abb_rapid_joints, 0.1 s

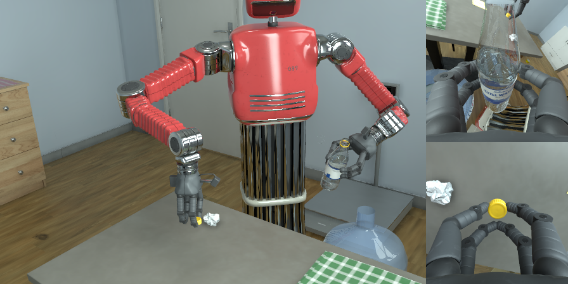R joints 75 53 -83 87 -104 79 -129, 563 -355 825, 7 -2 -100, 96 -28 7, 23, tips 19 -19 146, 18 21 146, -18 3 145, -18 -6 145. L joints 0 43 -11 125 -94 56 -113, 403 127 877, 29 -85 -43, -79 -47 39, 47, tips 18 32 145, 18 -31 146, -18 -32 146, -18 34 146. Torso joints 416. Camera 1725 -357 1521, -93 6 -37, 9 99 -6
T_ROB_R: MoveAbsJ [75.5,53.3,-82.6,87.3,-103.5,79.4,-129.1], vmax, fine, tool0;
T_ROB_R: g_MoveTo 23.1;
T_ROB_R: Set_thumb [19.1,-18.5,145.9];
T_ROB_R: Set_index [18.4,20.6,145.6];
T_ROB_R: Set_middle [-18.4,3.5,145.4];
T_ROB_R: Set_ring [-18.4,-5.6,145.2];
T_ROB_L: MoveAbsJ [-0.5,42.5,-10.8,125.0,-93.6,55.8,-112.7], vmax, fine, tool0;
T_ROB_L: g_MoveTo 46.8;
T_ROB_L: Set_thumb [18.5,32.0,145.2];
T_ROB_L: Set_index [18.4,-30.8,145.7];
T_ROB_L: Set_middle [-18.4,-31.7,145.6];
T_ROB_L: Set_ring [-18.4,33.8,145.6];
Set_torso [415.8];

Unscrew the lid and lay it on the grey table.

T_ROB_R: MoveAbsJ [72.4,50.5,-83.2,79.6,-102.4,77.1,-129.6], vmax, fine, tool0;
T_ROB_R: g_MoveTo 8.4;
T_ROB_R: Set_thumb [18.0,11.3,130.8];
T_ROB_R: Set_index [17.4,-22.5,119.6];
T_ROB_R: Set_middle [-18.4,-35.5,114.4];
T_ROB_R: Set_ring [-18.4,32.6,115.0];
T_ROB_L: MoveAbsJ [-4.8,44.0,-8.3,121.1,-88.6,56.5,-116.4], vmax, fine, tool0;
T_ROB_L: g_MoveTo 32.2;
T_ROB_L: Set_thumb [18.5,4.0,136.1];
T_ROB_L: Set_index [18.4,13.3,125.9];
T_ROB_L: Set_middle [-18.4,11.3,126.6];
T_ROB_L: Set_ring [-18.4,-9.9,127.7];
